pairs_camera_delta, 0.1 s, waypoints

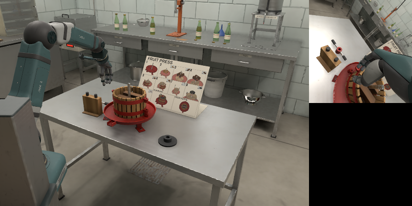R -256 -110 1353, -1 95 32, 26 -31 91, 28, tips 15 25 124, 21 68 126, 4 68 125. Base. Camera 716, 1 -90 -44

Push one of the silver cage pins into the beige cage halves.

position x=-40 y=+18 z=+31 rotation rx=+3.9 ry=-2.2 rz=-1.0 thumb thumb_x=+0 thumb_y=+0 thumb_z=+0 index index_x=+0 index_y=+0 index_z=+0 middle middle_x=+0 middle_y=+0 middle_z=+0 | base forward=+0 left=+0 turn_left=+0.0
